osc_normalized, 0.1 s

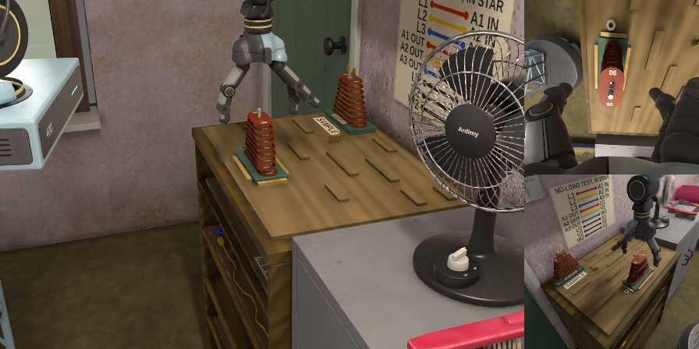R 528 362 155, 0 -1 -100, 97 25 0, 138, tips 0 -82 176, 30 123 159, 0 79 178, -30 123 159. Camera 443 -1026 642, 6 90 -42, 100 -7 -1

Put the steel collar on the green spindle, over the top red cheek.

[-0.010, 0.013, 0.022, -0.013, -0.002, -0.001, -0.59, 0.000, 0.006, -0.001, 0.000, 0.000, 0.000, 0.000, -0.020, 0.000, 0.000, 0.000, 0.000]
